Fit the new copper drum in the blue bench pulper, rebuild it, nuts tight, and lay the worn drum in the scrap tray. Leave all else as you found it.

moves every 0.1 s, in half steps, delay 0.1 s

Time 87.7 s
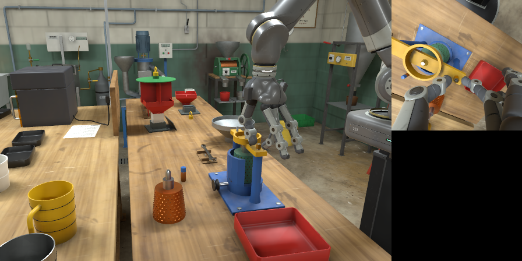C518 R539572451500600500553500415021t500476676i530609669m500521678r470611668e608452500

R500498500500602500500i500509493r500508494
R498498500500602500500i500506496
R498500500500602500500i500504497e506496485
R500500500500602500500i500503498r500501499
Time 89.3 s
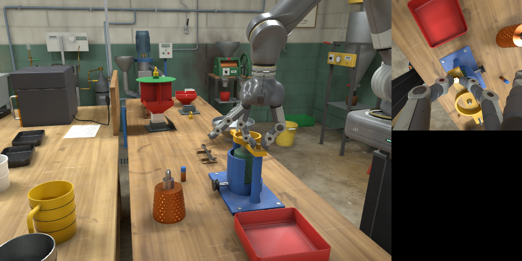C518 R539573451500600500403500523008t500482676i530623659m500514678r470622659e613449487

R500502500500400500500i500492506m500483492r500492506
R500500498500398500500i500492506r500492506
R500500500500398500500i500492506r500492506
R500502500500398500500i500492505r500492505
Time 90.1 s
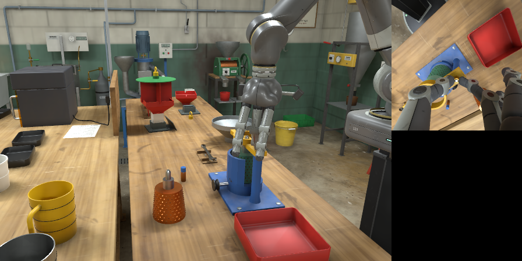C518 R539573451500600500474500404007t500483676i530604672m500514678r470604672e610450496

R502502500500398500500
R502500500500398500500i500499500r500496502
R502500500502398500500
R500502500502398500500e483514532
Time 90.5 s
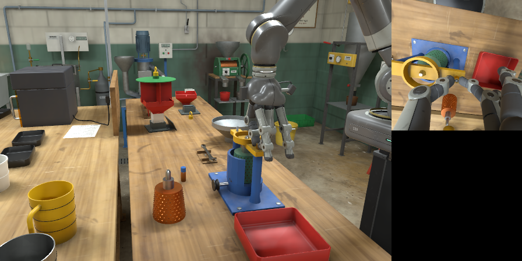C518 R539573451500600499541500409007t500483676i530599675m500514678r470598675e608451499

R500502500500398500500i500498501r500498501
R502500500500406500500t500509497m500487495r500499500
R502500500500442500500t500503499i500499500m500495498r500500499
R502500500500480500500t500499500i500501499m500501500r500501500
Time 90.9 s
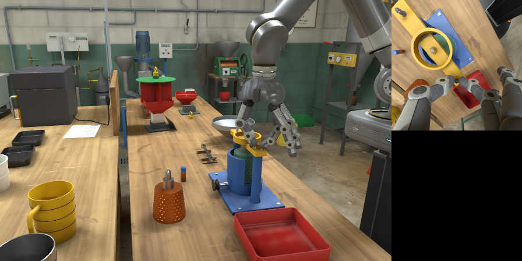C518 R539573451499600500595500468008t500483676i530598675m500514678r470595676e605455507

R500498500t500498500m500502500
R500496500500508500500t500497500m500503500r500501500
R500498500500540500500t500496500m500504500
R500498500500572500500t500495500i500512493m500505500r500514492
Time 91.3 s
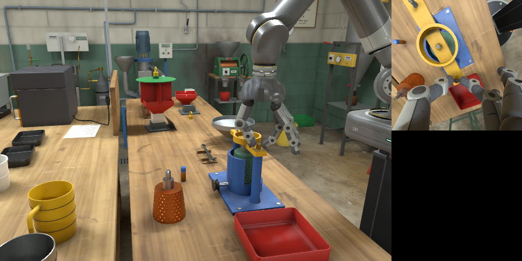C518 R539572451500600500594500465013t500480676i530599674m500517678r470596676e606454505

R500498498500588500500t500497500i500519488r500520488
R500500498500592500500i500519487r500520487
R498500500500592500500i500514490r500515489
R498500500500590500500i500508494r500510492e508494483
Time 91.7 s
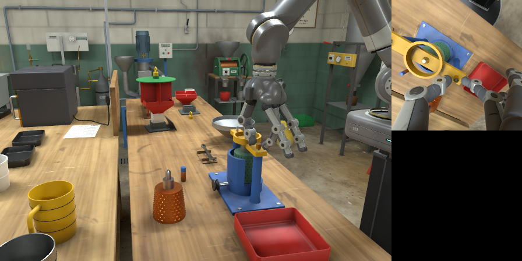C518 R539572451500600500552500415021t500477676i530617663m500521678r470616664e608451499

R500500500500590500500i500505496r500506495
R500500500498590500500r500503497
R498498500498590500500i500502498
R500500500500590500500t500505500m500496500r500501499
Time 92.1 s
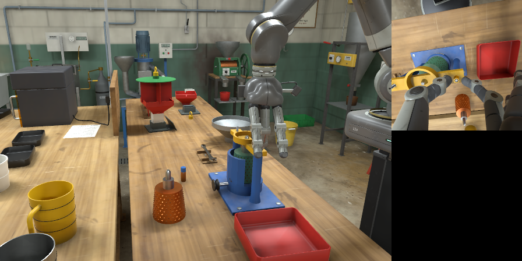C518 R539572451500600500494500400021t500477676i530623658m500521678r470623658e610451496

R500502500500590500500t500506500m500495500r500501499
R500502500500584500500t500506500m500495500
R500500502500552500500t500501500m500495500
R500502500500518500500m500495500
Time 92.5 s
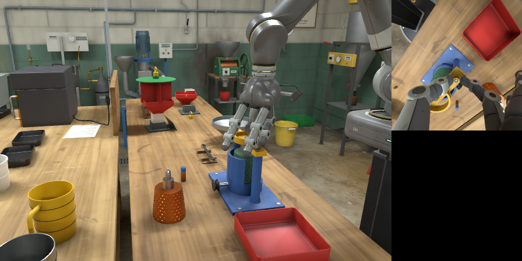C518 R539572451500600500429500430012t500481677i530625657m500516678r470624657e611449491

Rm500495500
R500504500500492500500t500506498i500499501m500495498r500499501
R500502500500460500500t500511496i500494505m500489495r500495504
R500500500500426500500t500514494i500493506m500484492r500493506e490504521
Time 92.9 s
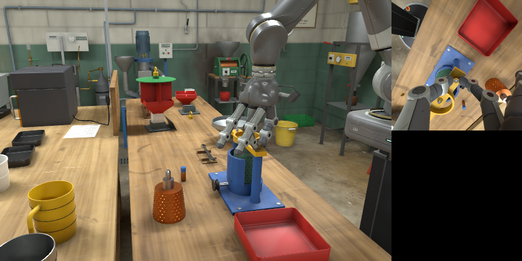C518 R539573451500600500431500428009t500481676i530624657m500514678r470624657e611450492

R500500500500412500500t500513495i500492506r500492506
R500500500500408500500t500513495i500492506m500484493r500492506
R500500500500408500500i500492506r500492506
R500500500500410500500i500492505r500492505
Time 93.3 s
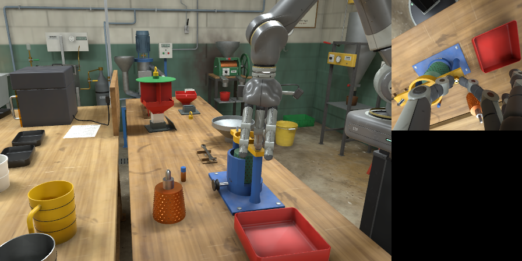C518 R539573451500600500491500400007t500483676i530614665m500514678r470615665e609451497

R500500500500410500500i500492505r500492505
R502500500500410500500i500492505r500492505
R500500500500410500500i500492505r500492504e489512529
R500500500500410500500i500492504r500492504
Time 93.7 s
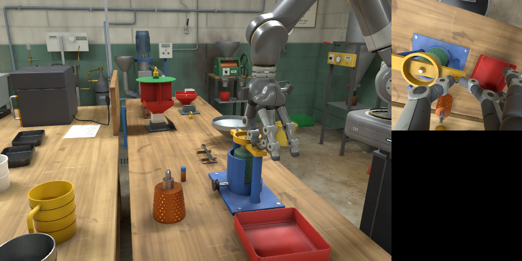C518 R539573451500600499550500413007t500483676i530606670m500514678r470606670e608452500

R502500500500410500500i500492504r500493504
R500500500502416500500
R500500500500448500500i500496502r500495503
R500500500500482500500
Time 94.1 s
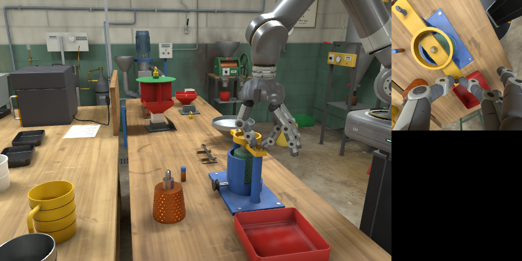C518 R539573451500600500593500464007t500483676i530597675m500514678r470598675e605455506

hold
hold
R502498500t500506498m500491497r500500499
Rt500499500m500499500r500501500
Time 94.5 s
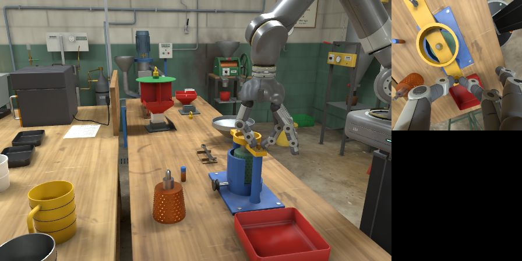C518 R539573451500600500596500471008t500483676i530595676m500514678r470594676e605455507

R500496500t500499500m500501500
R500496500500508500500t500498500m500503500
R500496500500540500500t500497499m500504499
R500498500500572500500t500495499i500509496m500506499r500508496
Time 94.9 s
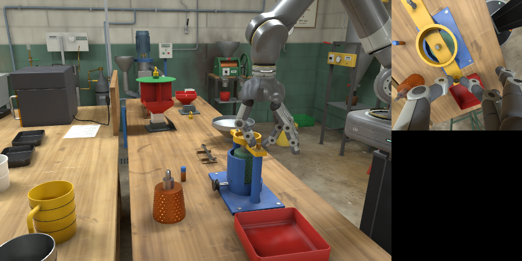C518 R539572451500600500594500465012t500480676i530595676m500516678r470596676e605455506

R500500498500588500500t500496500i500519490m500505500r500516491
R500500500500590500500i500519489r500521487e510490479
R498498500500590500500i500514490r500518487
R500500500500592500500i500510492r500511491
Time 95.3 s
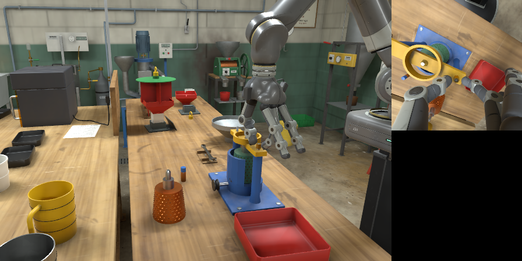C518 R539572451500600500545500411021t500477676i530614665m500521678r470616664e608452500

R500500500500590500500i500509492r500508493
R500500500500590500500i500507494
R500500500500590500500
R500500500500590500500t500504500m500496500r500502499
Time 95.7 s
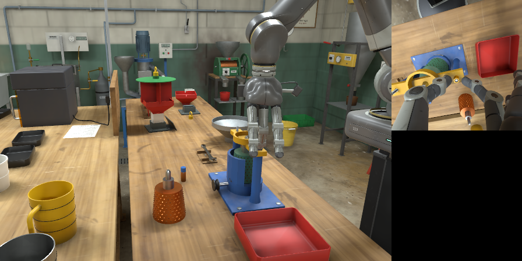C518 R539572451500600500477500403021t500476676i530623658m500521678r470624658e610450495

R500500500500590500500t500505500i500501499e505496487
R498502500500584500500t500505500m500495500
R498502502500552500500t500505500m500495500
R500502500500518500500t500505500m500495500
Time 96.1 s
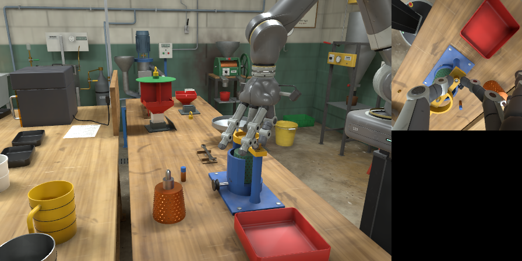C518 R539572451500600500429500430013t500481676i530624657m500517678r470625657e611449492

Rt500500499m500495500
R500504500500492500500t500502499m500497499
R500504498500456500500t500507497i500496503m500491496r500496503
R502502500500418500500t500512496i500493506m500485493r500493506
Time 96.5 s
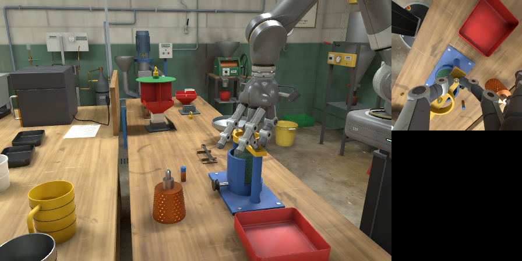C518 R539573451500600500431500427010t500481676i530624657m500515678r470625657e611449492

R502500500500398500500t500513495i500492506m500484493r500493506
R502500500500394500500i500492506m500484493r500492506
R502500500500394500500i500492506r500492506e489510529
R502500500500396500500i500492505r500492506
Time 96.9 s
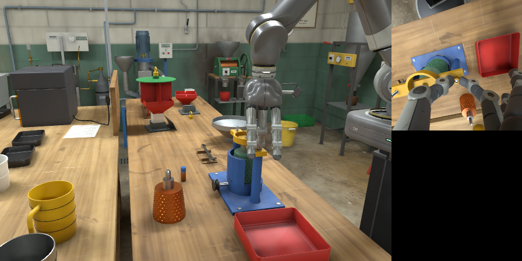C518 R539573451500600500511500401008t500483676i530614665m500514678r470614665e609451497

R502498500500406500500i500492505r500492505
R502498500500418500500t500511496i500492505m500483493r500492505
R500498500500424500500i500493504r500492504
R500498500500426500500i500493504r500492504
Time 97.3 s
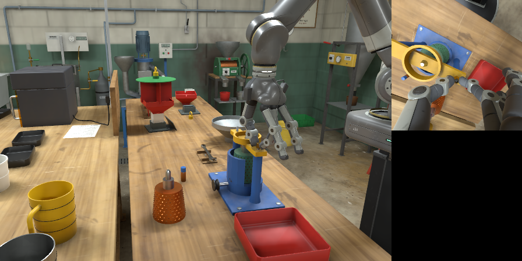C518 R539573451500600500565500424007t500483675i530605670m500514678r470606671e607452501

R500498500500426500500i500493504r500493504
R500498502500428500500i500494503r500493503e489512525
R500498500500454500500i500494503
R500496500500484500500
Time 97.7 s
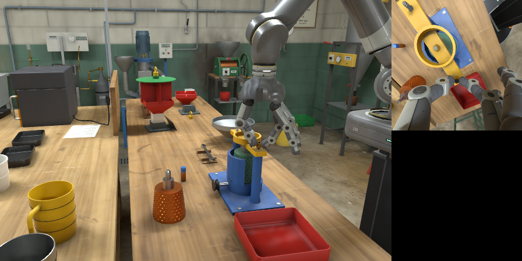C518 R539572451500600500595500470007t500483675i530597675m500514678r470596676e605455507

hold
hold
hold
R500492500
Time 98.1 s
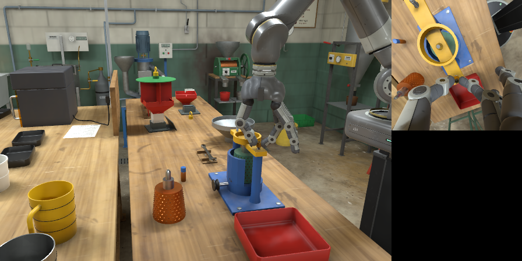C518 R539572451500600500596500471007t500483676i530595676m500514678r470595676e605455507

R500484500
R500480500
R500476502
R502468500
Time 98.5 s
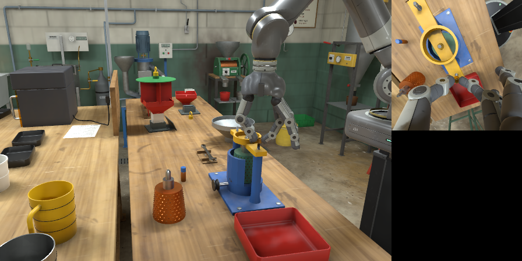C518 R539568451500600500596500471007t500483676i530595676m500514678r470595676e607454507

R504462498
R511476491500504500500
R520498482500508500500
R535526468500512500500
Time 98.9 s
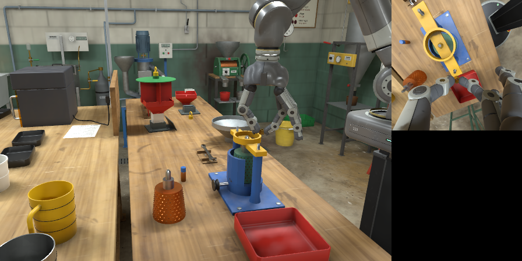C518 R542563449500600500595500468007t500483676i530595676m500514678r470595676e612451504

R548546458500514500500
R557558451500518500500
R562562445500520500500
R564564443500522500500
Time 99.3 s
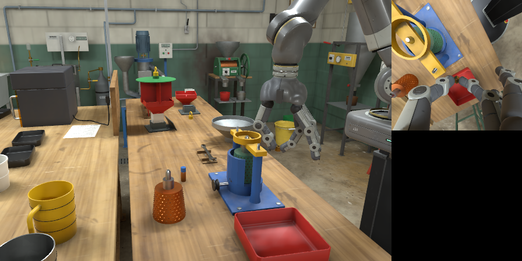C518 R553575438500600500590500456007t500483676i530595676m500514678r470595676e610451499

R564566445500522500500
R564566445498520500500
R564564445498520500500
R564564445500522498500
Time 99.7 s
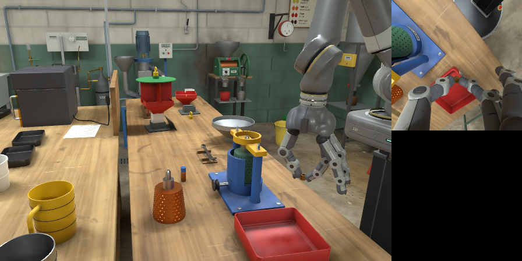C518 R566588428499600500582501443007t500483675i530595676m500514678r470595676e605452492

R562564445500522500500
R560562445498520500500e465524441
R557558449498518500500
R542558465498514500500
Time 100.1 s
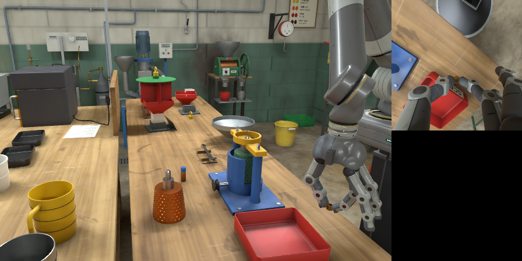C518 R581604414500600501571501430007t500483675i530595676m500514678r470595676e596458475

R524556479498508500500
R509548493
R502536498
R500526500
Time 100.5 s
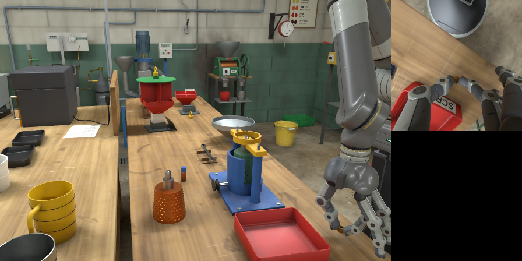C518 R584614411500600500569500427007t500483675i530595676m500514678r470595676e591464467

R500520502
R500510500
hold
hold
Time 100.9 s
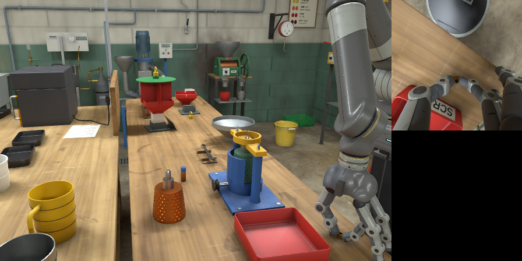C518 R584617411500600500569500427007t500483675i530595676m500514678r470595676e590465465

Rt500508497m500487494
Rt500503499m500495498
Rt500499500m500501500
Rt500498500m500502500
Rt500496500m500502500
Rt500495500m500503500
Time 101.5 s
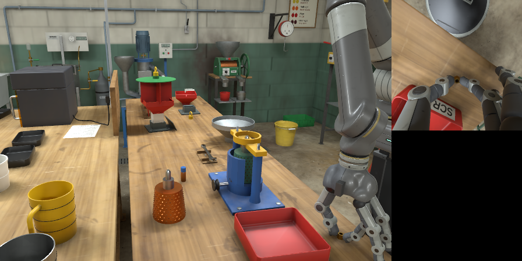C518 R584617411500600500569500427011t500482676i530595676m500517678r470595676e590465465

Rt500493500i500514493m500506500r500514493
Ri500517491m500505500r500517491
Ri500517490r500520488
Ri500516489r500516489
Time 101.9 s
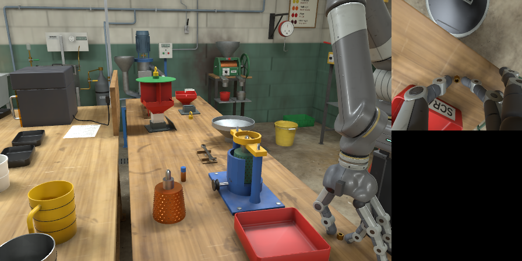C518 R584617411500600500569500427023t500476676i530608669m500522678r470608669e590465465

Ri500514490r500512491
R500494500r500508494
R500486500i500504496
R500476502t500501500i500502498r500502498
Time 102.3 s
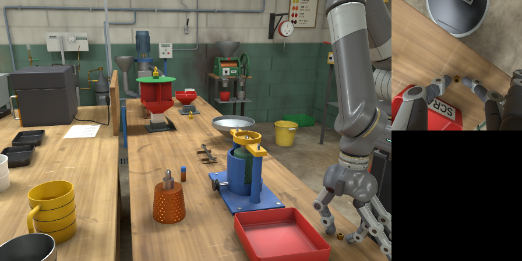C518 R584616411500600500569500427024t500475676i530623659m500522678r470624658e590464466

R500468500i500504497
R500472500r500503497
R500482500i500502498
R500492500i500501499
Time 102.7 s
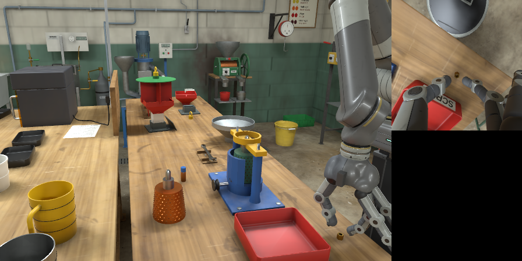C518 R584611411500600500569500427024t500475676i530624658m500522678r470622659e593461469

hold
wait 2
Rt500496502i500498501m500503501r500502498
Rt500484505i500491508m500519505r500495504
Rt500455507i500479515m500539506r500483512
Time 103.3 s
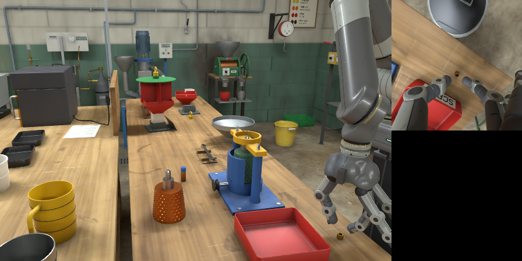C518 R584610411500600500569500427025t500475676i530624657m500523678r470622659e593461470

Rt500441501i500475517m500550503r500474516
Rt500448495i500475514m500542497r500479511
Rt500471493m500529493
Rt500484494i500491503m500518494
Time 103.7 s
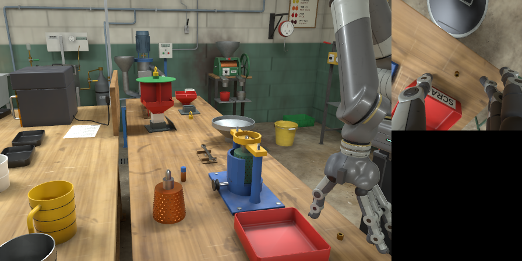C518 R584610411500600500569500427137t500417680i530596676m500577683r470593679e593461470

Rr500499500
Ri500499500r500499500
R500494500t500507499i500492500m500491500r500490500
R500482500t500512500i500488500m500488500r500487500
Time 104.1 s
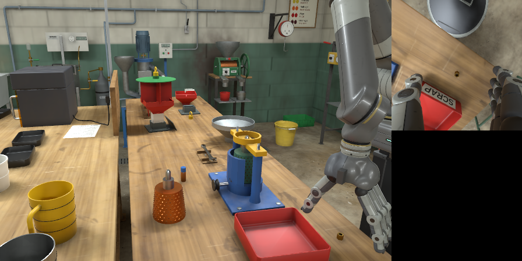C518 R584610411500600500569500427152t500407676i530590678m500590678r470591678e593461470

R496460504500504500500i500488500m500489500r500489500
R493436511500510500500t500509499i500489499m500490499r500489499
R482424522500522500500t500507500i500489500m500489500r500489500
R468420538500538500500t500507500i500488500m500489500r500489500
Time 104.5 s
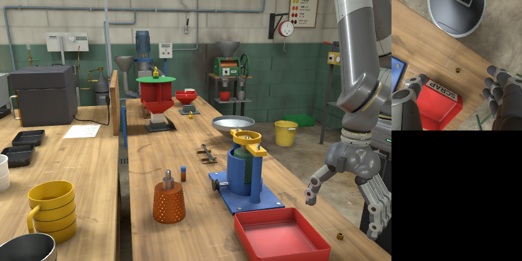C518 R583599413499600499564500423129t500421676i530573678m500574678r470573678e602454477

R454428555500554498500t500507500i500495500m500495500r500495500
R443442569500568498500t500507499i500495500m500496500r500496500
R438454573502574498500t500508499i500497500m500496500r500496500
R434460578502576498500t500498500i500498500m500499500r500499500
